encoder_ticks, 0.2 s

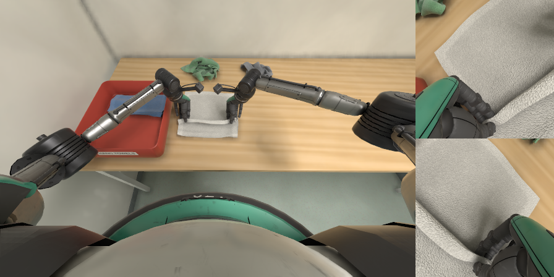R joints 69 36 -87 87 63 -66 48, 488 -107 834, -41 1 -91, 90 13 -41, 7, tips 15 34 125, 22 54 126, 4 58 125, -14 54 122, -29 56 110. L joints 46 28 -54 85 44 -81 36, 495 101 835, -40 0 -91, -91 14 40, 4, tips 15 -36 125, 22 -54 127, 4 -56 125, -13 -55 123, -29 -56 111. Torso joints 315. Base. Head 0 57. Camera 94 0 1354, 49 0 -87, 0 -100 0
2831,2461,1059,3034,2770,1294,2591,7,15,34,125,22,54,126,4,58,125,-14,54,122,-29,56,110,2576,2365,1432,3016,2548,1126,2456,4,15,-36,125,22,-54,127,4,-56,125,-13,-55,123,-29,-56,111,315,0,0,2048,2048,2699

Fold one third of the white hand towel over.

2826,2488,1052,3091,2701,1321,2642,42,15,16,124,21,75,126,4,74,125,-13,72,122,-28,77,109,2554,2390,1428,3072,2504,1158,2484,43,15,-15,125,21,-77,126,4,-76,125,-13,-75,122,-27,-78,110,315,0,0,2048,2048,2699
